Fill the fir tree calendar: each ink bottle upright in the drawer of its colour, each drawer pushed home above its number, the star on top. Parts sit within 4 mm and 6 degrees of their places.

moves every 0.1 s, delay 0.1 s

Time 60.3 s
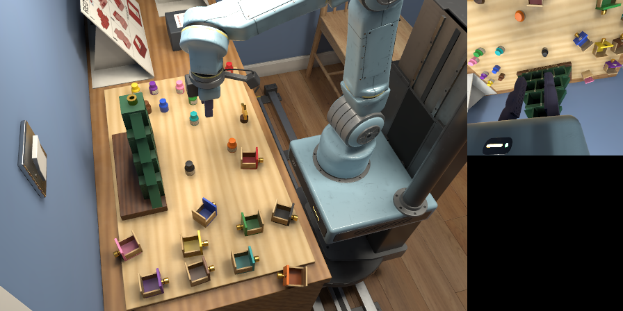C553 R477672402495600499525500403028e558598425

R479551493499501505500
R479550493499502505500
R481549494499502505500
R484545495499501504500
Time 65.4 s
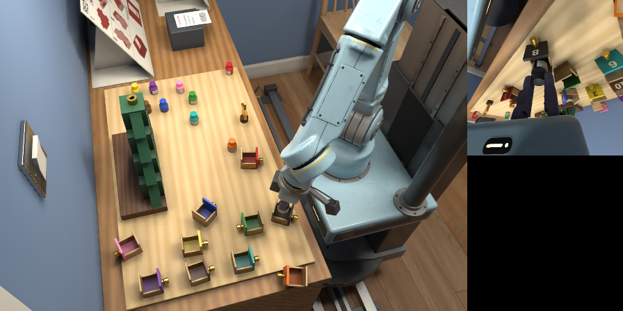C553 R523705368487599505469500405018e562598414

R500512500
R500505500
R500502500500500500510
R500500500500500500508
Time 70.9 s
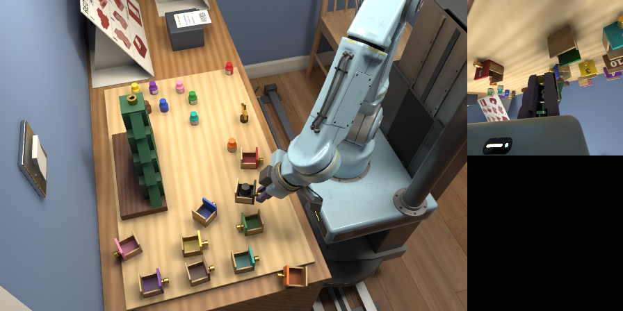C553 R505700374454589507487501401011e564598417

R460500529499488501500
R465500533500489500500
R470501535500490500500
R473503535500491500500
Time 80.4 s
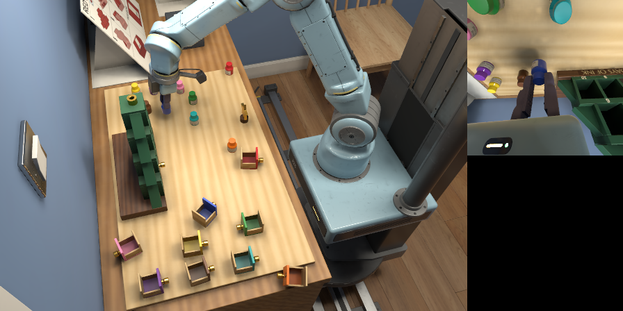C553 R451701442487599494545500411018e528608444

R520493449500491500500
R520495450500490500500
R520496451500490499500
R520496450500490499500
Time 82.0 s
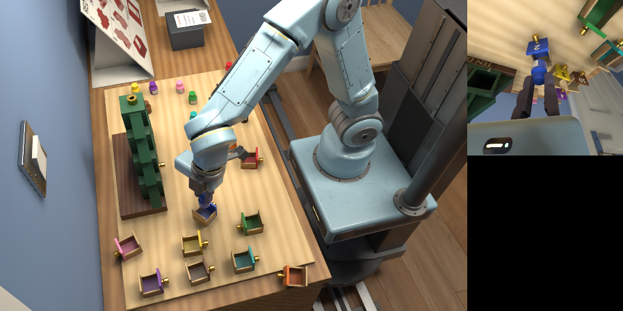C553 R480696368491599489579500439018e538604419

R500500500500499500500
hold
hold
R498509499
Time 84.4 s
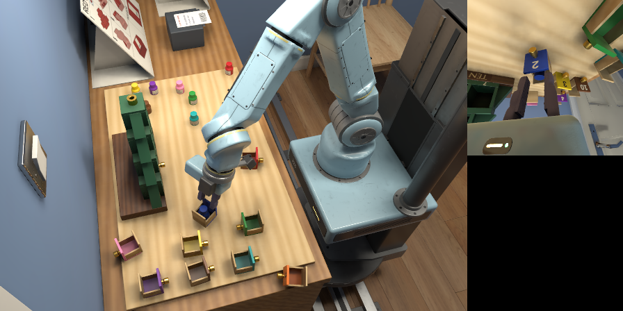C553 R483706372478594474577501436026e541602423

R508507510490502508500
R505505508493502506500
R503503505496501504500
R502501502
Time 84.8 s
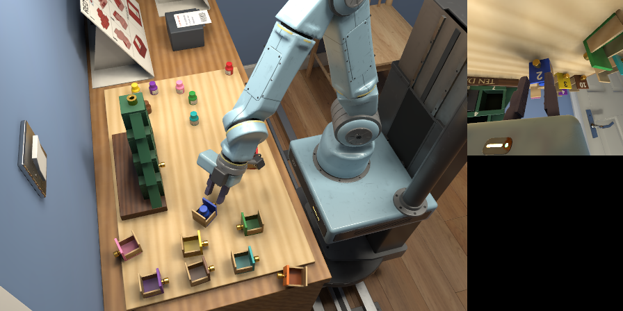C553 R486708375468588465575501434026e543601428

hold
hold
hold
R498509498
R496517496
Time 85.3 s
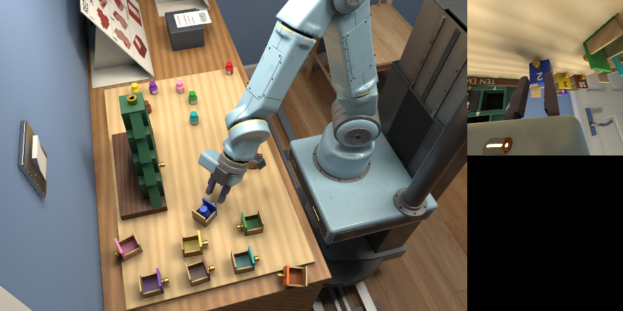C553 R486708375468588465575501434026e542601428

R497519497
R499515500500500500490
R498509502
R496503503
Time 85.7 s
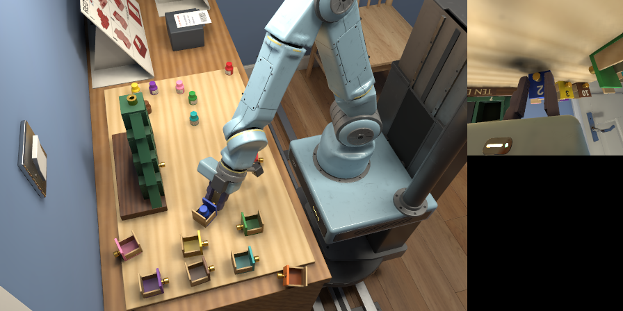C553 R485715375469588465576501434022e536604425

hold
hold
R500500500
R500500500500500500484
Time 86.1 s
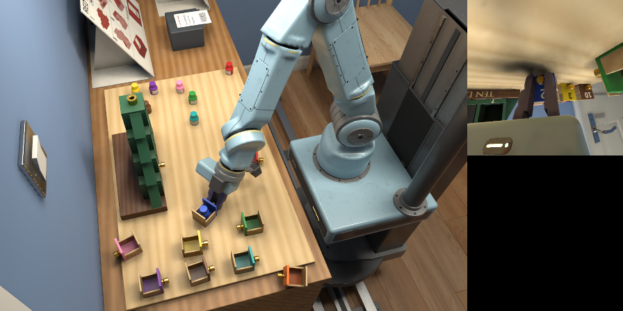C553 R484716375468588465576501434016e536604426

hold
hold
hold
hold
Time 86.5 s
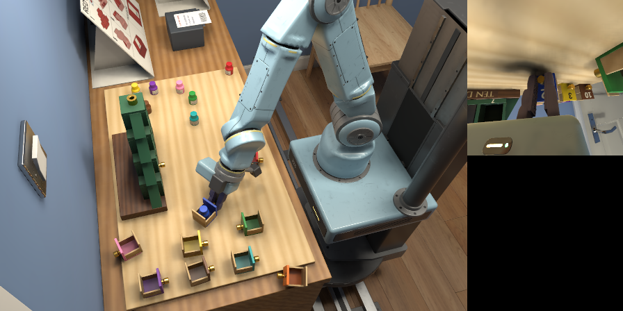C553 R484716375468588465576501434011e536604426

hold
R500497500500501500500
R499490501500502500500
R497481505500506500500
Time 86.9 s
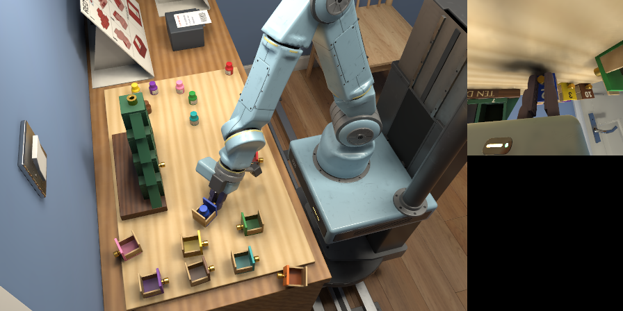C553 R484714375468588465575501433011e537603426

R494471513500511500500
R491466519500515500500
R488465525500517500500
R487467528500517500500
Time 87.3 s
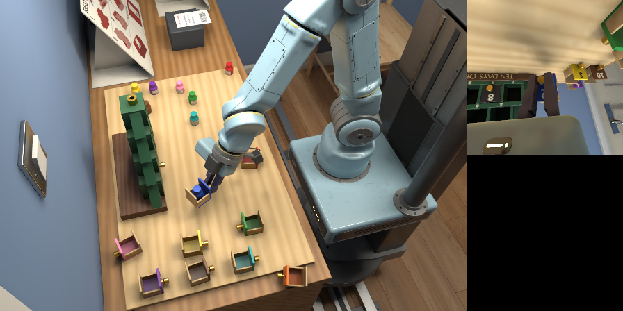C553 R480700383462588473559501419011e552599427

R486467531500517500500
R484469531500517500500
R481470530500517500500
R478473527500516500500
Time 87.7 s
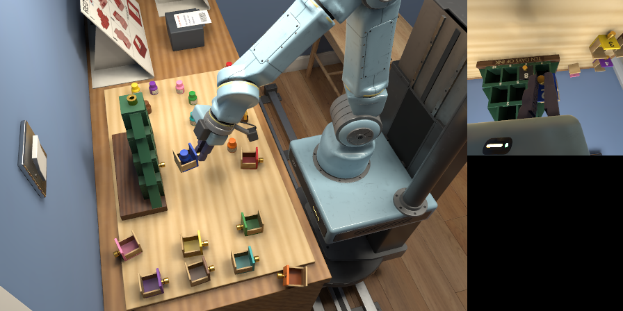C553 R472685398456588484534500406011e561597428

R476478520500514500500
R478486512500511500500
R484494503500506500500
R491498499
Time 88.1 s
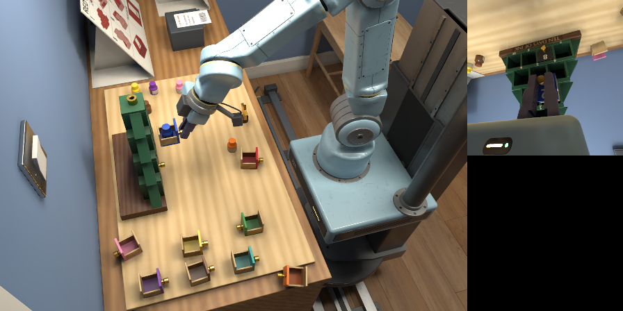C553 R464680402454588490521500402011e558597429

R496500499
hold
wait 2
R499499499
R497498499
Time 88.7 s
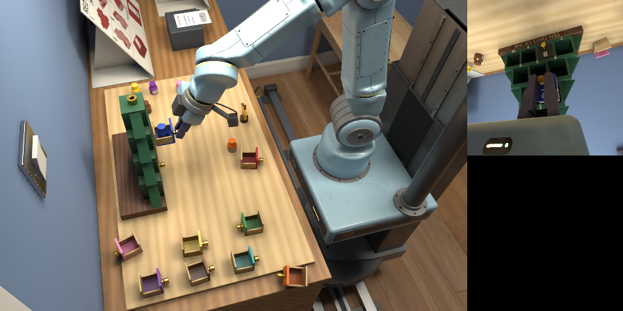C553 R463680402454588490521500402011e557598429

R496499498
R495500498
R494500498
R494500499
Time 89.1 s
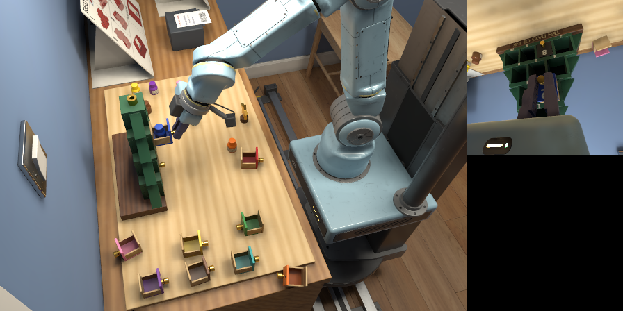C553 R461679401454588490521500402011e555598428

R495500499
R495500499
R494500498
R494500498
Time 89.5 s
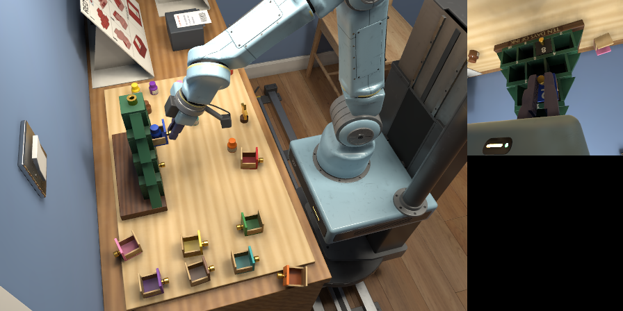C553 R459679401454588490521500402011e552599428

R495500499
R495500499
R494500498
R494500498
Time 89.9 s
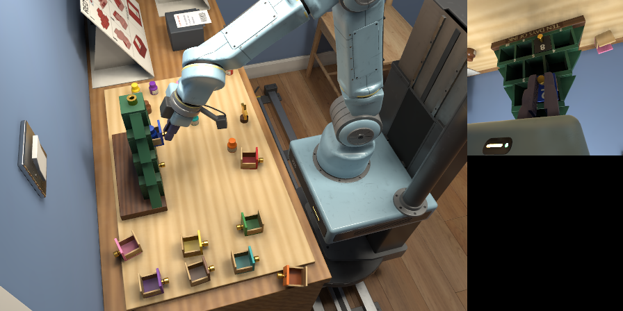C553 R456679400454588490521500402011e550599428

R495500499
R495499499e494501503
R494500499
R494500499
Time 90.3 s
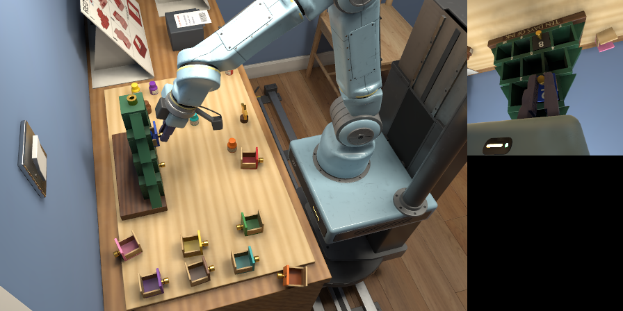C553 R454679400454588490521500402011e547600429

R495500498
R495500499
R496500499
R497500499
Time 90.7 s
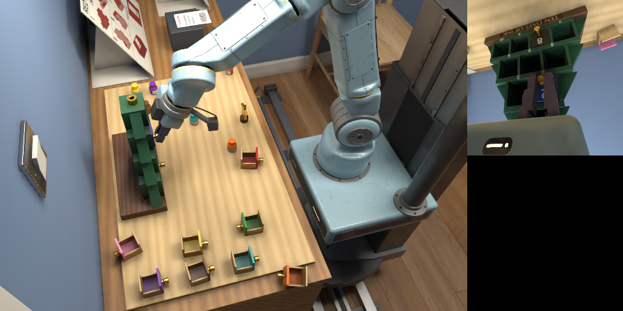C553 R452680399454588490521500402011e546600429

R498500499
R498500500
R500500500
hold
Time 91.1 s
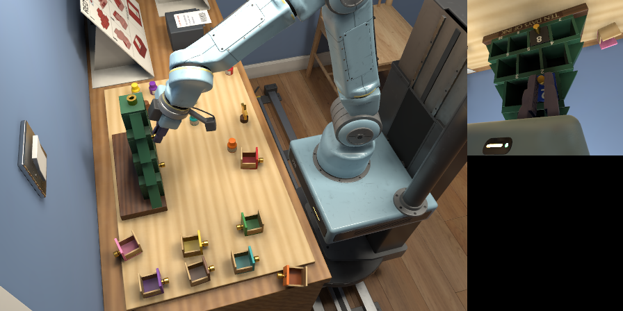C553 R451680399454588490521500402011e545600428

hold
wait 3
R500500500500500500510
hold
hold
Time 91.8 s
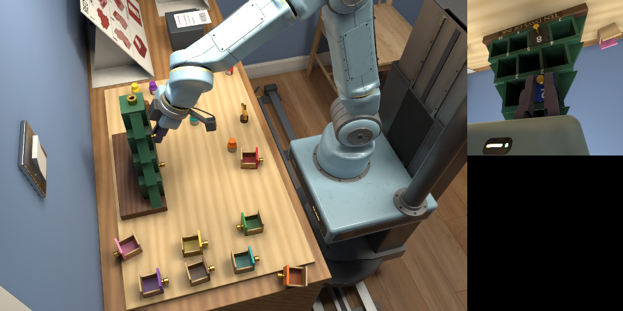C553 R451680399454588490521500402021e545600428

hold
hold
R502500499
R504500499
R509499501
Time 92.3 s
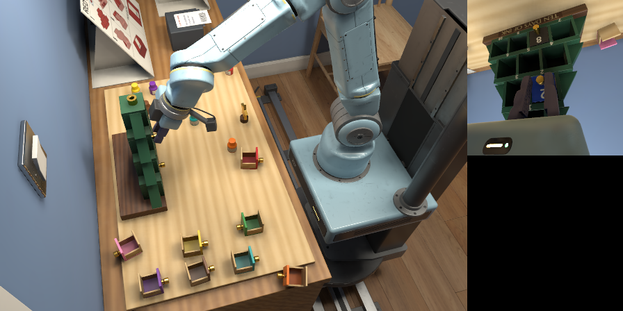C553 R452680399454588490521500402021e546600428

R514498505
R519501515501500498500
R521506526501499495507
R518512536502499493500
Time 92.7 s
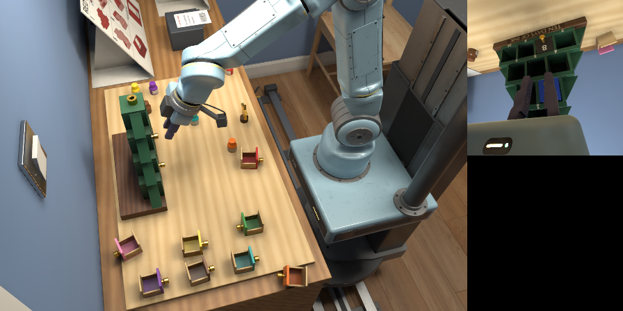C553 R459680405457590491522500402024e552598430

R514516542502500491500
R510518544502500489500
R508519545503499489500
R507521543503499489500
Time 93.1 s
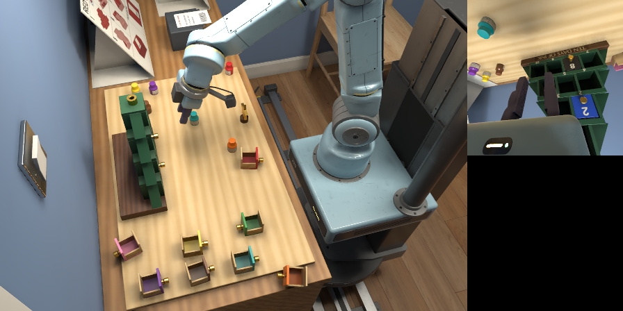C553 R464688424471595494523500403028e551599434

R506522543502500489500
R505523538502500491500
R504523532502500493500
R503519519501500496500
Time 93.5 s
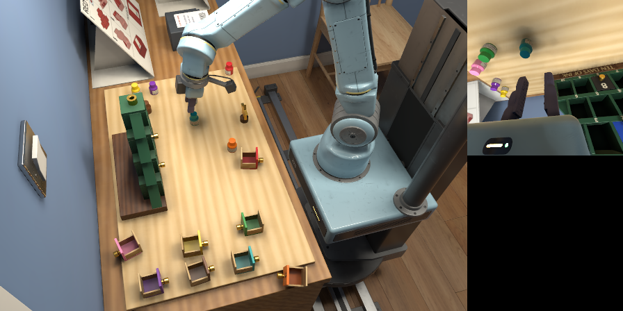C553 R467699441485599496523500403028e543601439

R501513509501500498500
R501506502
R500502500
hold
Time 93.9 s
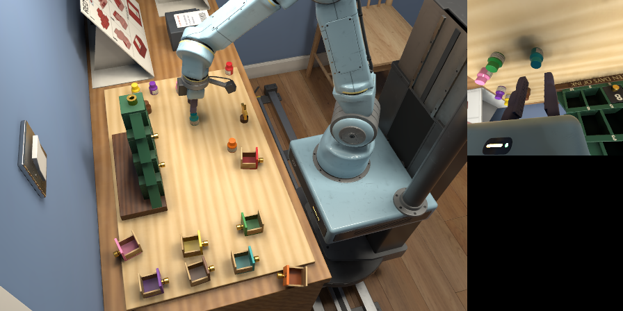C553 R467702443486599497523500403028e540602440

hold
R500504500
R501510501
R501517501
R501519501
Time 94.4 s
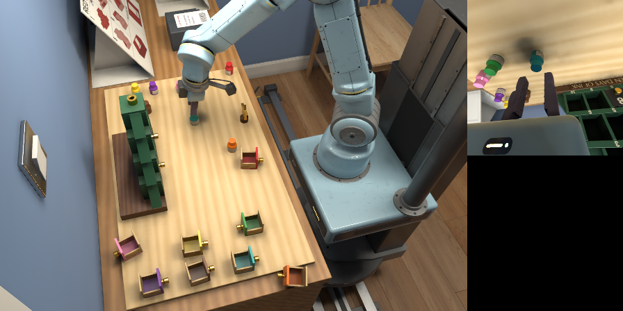C553 R468706443486599497523500403028e538603441

R500515500
R500510500500500500494
R500505502
R499502504
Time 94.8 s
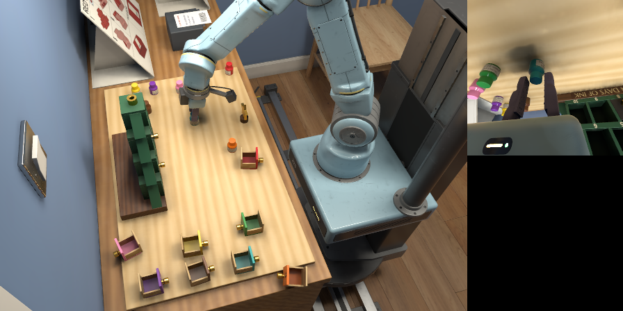C553 R467711444486599497523500403022e535605442

hold
hold
hold
R500500500500500500492
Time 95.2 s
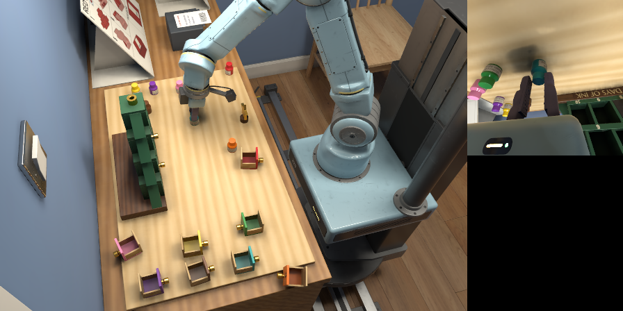C553 R467711444486599497523500403022e535605442

hold
hold
hold
R500496499
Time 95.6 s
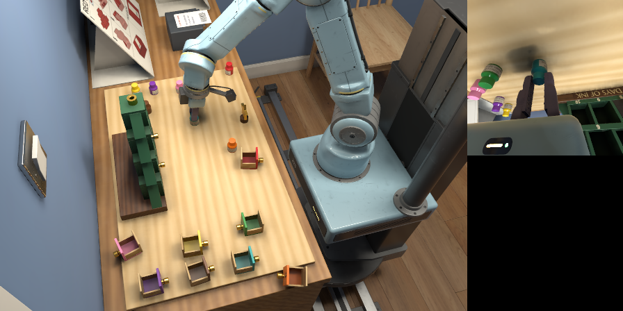C553 R467711444486599497523500403018e535605442

R501489498500500500496
R503483490
R507480477
R511482465
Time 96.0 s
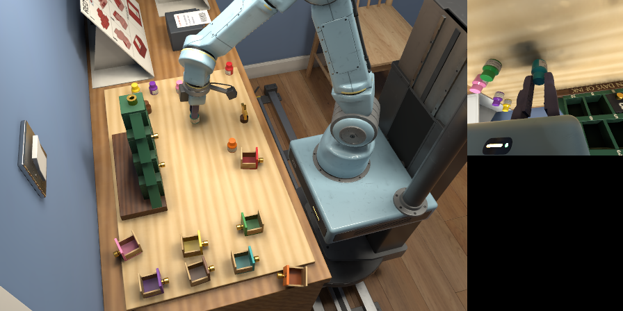C553 R469704439486599497523500403018e540602439

R514486457
R515491453
R515493451
R515495451
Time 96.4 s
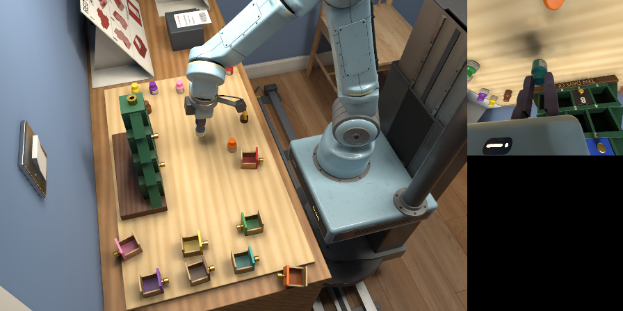C553 R475700419486599497523501403018e547600432

R515496451
R515497451
R515497451
R515496451
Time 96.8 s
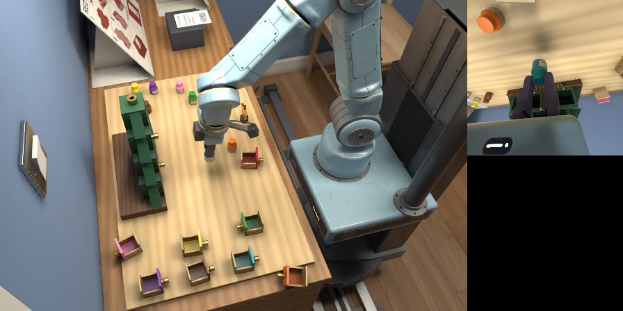C553 R482698397486599497523500403018e549599426

R515496451500500500500
R515497452
R515497451
R515497450
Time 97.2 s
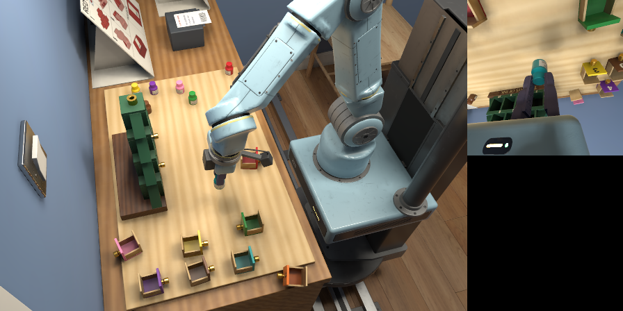C553 R488696376486599497523500403018e548600420

R514497451
R515497451
R515497451
R514498453500500501500e489508480
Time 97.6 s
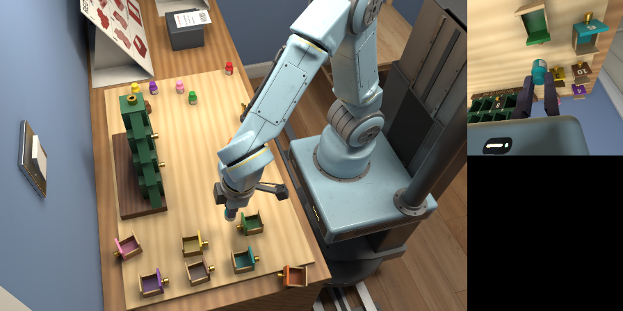C553 R495695354487599497523500403018e545602411

R514500455
R511501464
R507502476
R503503489
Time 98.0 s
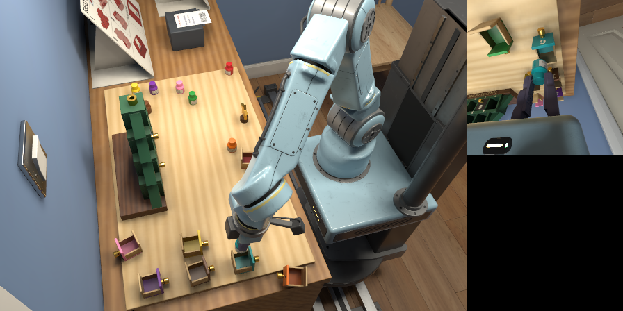C553 R500695338486599497523501403018e541606403

hold
R500500500
hold
hold
R500509500
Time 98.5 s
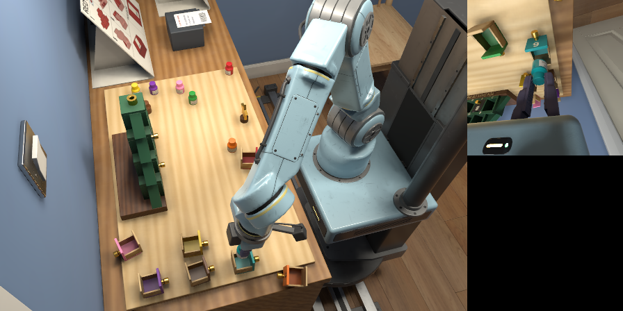C553 R500696337486599497523500403018e541606403

R501518500500499500500
R501526500
R500528500
R500522500
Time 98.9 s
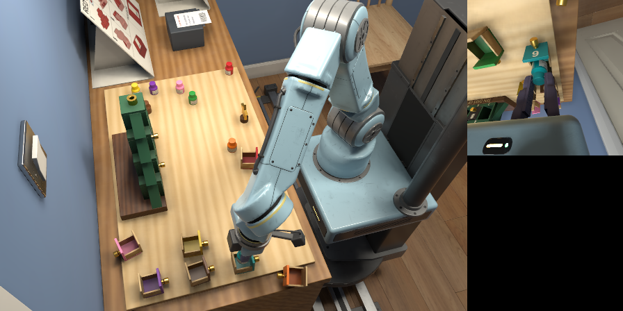C553 R500706337486599497524500403018e537609399

R500513500
hold
R500502500500500500510
R500500500500500500508
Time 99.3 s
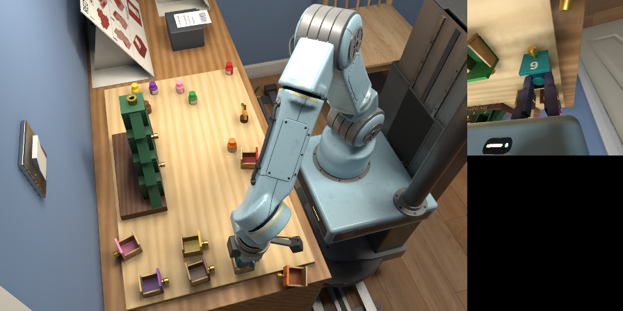C553 R500710337486599497524500403019e536610398

hold
hold
hold
R500498499
R501496498
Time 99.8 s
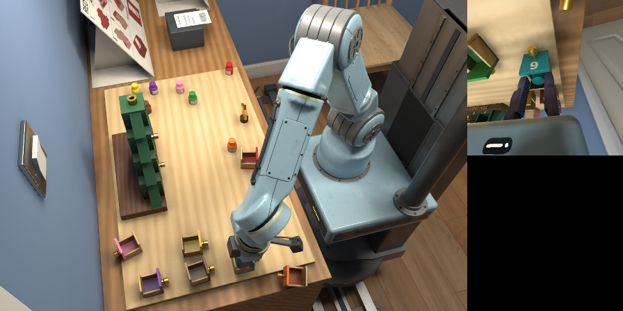C553 R500709337486599497524500403026e536610398

R501493498
R501491500499500502500
R504490501498501506500
R509492502497502510500
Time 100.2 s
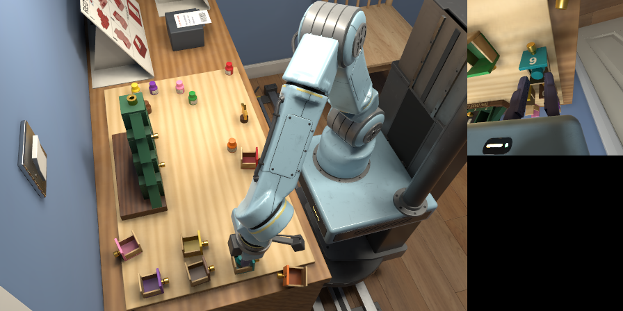C553 R502705337480598495523500403026e540608399

R513497503497503514500
R515502504497503515500
R515505503497502514500
R513505503497502513500
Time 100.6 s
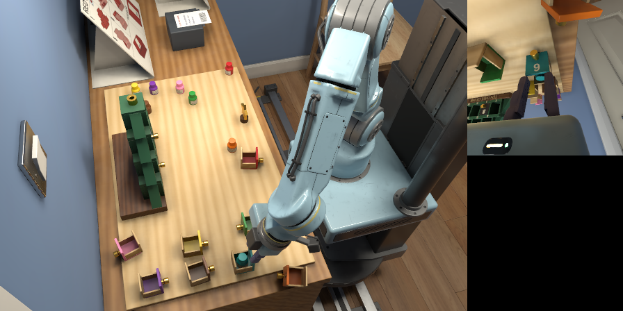C553 R507706338462592493520500402026e551604399

R509504502498502509500
R506502501499501505500
R501501500499501502500
R501501500
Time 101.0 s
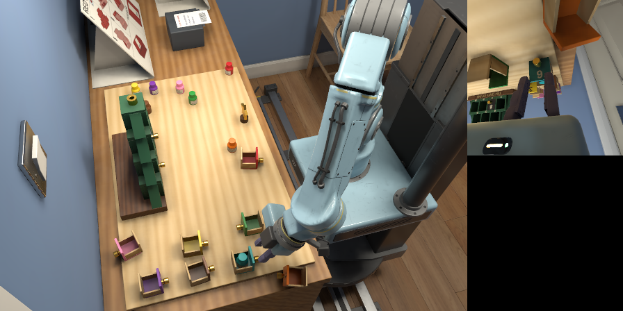C553 R510707339454588491518499402026e555604397

R500501500500500500500
hold
hold
R498504500
R497509500
